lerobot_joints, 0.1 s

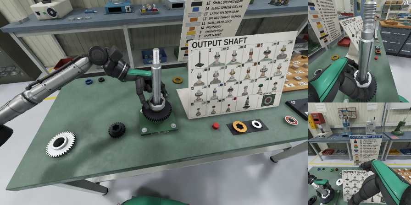R joints 125 69 -61 93 -71 86 -132, 502 -258 461, 0 61 -79, 100 0 0, 96, tips 15 -12 123, 21 106 124, 4 106 125, -13 107 122, -28 104 102. L joints 69 50 -54 107 101 -63 12, 476 43 121, -43 -42 -80, -70 71 0, 44, tips 15 -7 125, 16 -86 126, 6 -45 64, -10 -42 57, -22 -42 51. Torso joints 154. Base. Camera 192 10 430, 66 9 -75, 11 -99 -3
{"right_j1.pos": 124.6, "right_j2.pos": 68.6, "right_j3.pos": -61.1, "right_j4.pos": 93.0, "right_j5.pos": -70.8, "right_j6.pos": 86.1, "right_j7.pos": -132.4, "right_grip.pos": 100, "right_thumb_x.pos": 15.0, "right_thumb_y.pos": -12.0, "right_thumb_z.pos": 123.1, "right_index_x.pos": 21.1, "right_index_y.pos": 105.6, "right_index_z.pos": 124.2, "right_middle_x.pos": 4.0, "right_middle_y.pos": 106.2, "right_middle_z.pos": 125.3, "right_ring_x.pos": -12.5, "right_ring_y.pos": 106.7, "right_ring_z.pos": 121.6, "right_little_x.pos": -28.1, "right_little_y.pos": 104.4, "right_little_z.pos": 102.2, "left_j1.pos": 69.5, "left_j2.pos": 49.6, "left_j3.pos": -53.7, "left_j4.pos": 107.3, "left_j5.pos": 101.4, "left_j6.pos": -63.2, "left_j7.pos": 11.9, "left_grip.pos": 45, "left_thumb_x.pos": 15.4, "left_thumb_y.pos": -6.9, "left_thumb_z.pos": 124.6, "left_index_x.pos": 15.6, "left_index_y.pos": -86.2, "left_index_z.pos": 125.6, "left_middle_x.pos": 6.4, "left_middle_y.pos": -44.8, "left_middle_z.pos": 64.0, "left_ring_x.pos": -9.8, "left_ring_y.pos": -42.5, "left_ring_z.pos": 56.7, "left_little_x.pos": -21.8, "left_little_y.pos": -41.6, "left_little_z.pos": 51.5, "t1.pos": 154.4, "forward.pos": 0.0, "left.pos": 0.0, "turn_left.pos": 0.0}

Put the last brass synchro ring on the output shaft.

{"right_j1.pos": 124.5, "right_j2.pos": 68.6, "right_j3.pos": -61.1, "right_j4.pos": 93.0, "right_j5.pos": -70.8, "right_j6.pos": 86.0, "right_j7.pos": -132.5, "right_grip.pos": 100, "right_thumb_x.pos": 14.9, "right_thumb_y.pos": -11.9, "right_thumb_z.pos": 123.1, "right_index_x.pos": 21.1, "right_index_y.pos": 105.6, "right_index_z.pos": 124.2, "right_middle_x.pos": 3.9, "right_middle_y.pos": 106.2, "right_middle_z.pos": 125.3, "right_ring_x.pos": -12.6, "right_ring_y.pos": 106.7, "right_ring_z.pos": 121.6, "right_little_x.pos": -28.2, "right_little_y.pos": 104.3, "right_little_z.pos": 102.2, "left_j1.pos": 71.1, "left_j2.pos": 48.8, "left_j3.pos": -53.4, "left_j4.pos": 102.0, "left_j5.pos": 102.9, "left_j6.pos": -64.7, "left_j7.pos": 9.4, "left_grip.pos": 51, "left_thumb_x.pos": 15.4, "left_thumb_y.pos": -1.9, "left_thumb_z.pos": 124.6, "left_index_x.pos": 15.6, "left_index_y.pos": -91.2, "left_index_z.pos": 125.6, "left_middle_x.pos": 6.4, "left_middle_y.pos": -42.8, "left_middle_z.pos": 71.0, "left_ring_x.pos": -9.8, "left_ring_y.pos": -39.5, "left_ring_z.pos": 60.7, "left_little_x.pos": -20.8, "left_little_y.pos": -39.6, "left_little_z.pos": 57.5, "t1.pos": 154.9, "forward.pos": 0.0, "left.pos": 0.1, "turn_left.pos": 0.0}
